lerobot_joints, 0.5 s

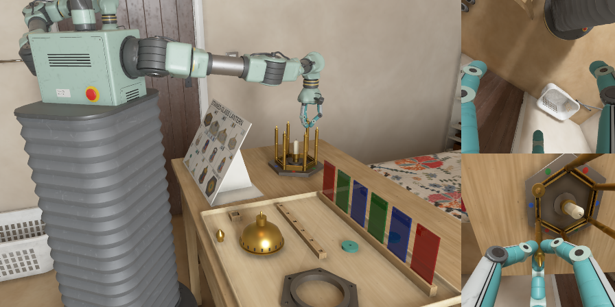R joints 70 58 -64 44 -136 107 37, 516 -610 943, 0 2 -100, -6 100 2, 6, tips 0 -9 146, 10 6 146, -11 7 146. L joints 117 43 -91 114 -106 121 -136, 410 188 1204, 0 0 -100, -98 -22 0, 142, tips 0 82 147, 71 -41 147, -71 -41 147. Torso joints 435. Base. Camera -936 -790 1371, 88 31 -35, 32 -95 -4
{"right_j1.pos": 70.1, "right_j2.pos": 57.5, "right_j3.pos": -64.4, "right_j4.pos": 44.1, "right_j5.pos": -136.3, "right_j6.pos": 107.0, "right_j7.pos": 37.0, "right_grip.pos": 4, "right_thumb_x.pos": 0.0, "right_thumb_y.pos": -8.7, "right_thumb_z.pos": 145.6, "right_index_x.pos": 9.8, "right_index_y.pos": 6.4, "right_index_z.pos": 145.6, "right_middle_x.pos": -11.3, "right_middle_y.pos": 6.5, "right_middle_z.pos": 145.6, "left_j1.pos": 117.4, "left_j2.pos": 42.9, "left_j3.pos": -91.1, "left_j4.pos": 113.9, "left_j5.pos": -105.7, "left_j6.pos": 120.7, "left_j7.pos": -136.2, "left_grip.pos": 100, "left_thumb_x.pos": 0.0, "left_thumb_y.pos": 82.0, "left_thumb_z.pos": 146.6, "left_index_x.pos": 71.1, "left_index_y.pos": -41.0, "left_index_z.pos": 146.5, "left_middle_x.pos": -71.1, "left_middle_y.pos": -41.0, "left_middle_z.pos": 146.5, "t1.pos": 435.0, "forward.pos": 0.0, "left.pos": 0.0, "turn_left.pos": 0.0}

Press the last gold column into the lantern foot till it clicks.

{"right_j1.pos": 69.4, "right_j2.pos": 57.5, "right_j3.pos": -64.2, "right_j4.pos": 44.2, "right_j5.pos": -135.9, "right_j6.pos": 106.4, "right_j7.pos": 36.9, "right_grip.pos": 8, "right_thumb_x.pos": -1.0, "right_thumb_y.pos": 9.3, "right_thumb_z.pos": 134.6, "right_index_x.pos": -15.1, "right_index_y.pos": -5.9, "right_index_z.pos": 127.5, "right_middle_x.pos": 14.8, "right_middle_y.pos": -6.5, "right_middle_z.pos": 126.7, "left_j1.pos": 117.4, "left_j2.pos": 42.9, "left_j3.pos": -91.1, "left_j4.pos": 113.9, "left_j5.pos": -105.7, "left_j6.pos": 120.7, "left_j7.pos": -136.2, "left_grip.pos": 100, "left_thumb_x.pos": 0.0, "left_thumb_y.pos": 82.0, "left_thumb_z.pos": 146.6, "left_index_x.pos": 71.1, "left_index_y.pos": -41.0, "left_index_z.pos": 146.5, "left_middle_x.pos": -71.1, "left_middle_y.pos": -41.0, "left_middle_z.pos": 146.5, "t1.pos": 435.0, "forward.pos": 0.1, "left.pos": 0.2, "turn_left.pos": 0.0}
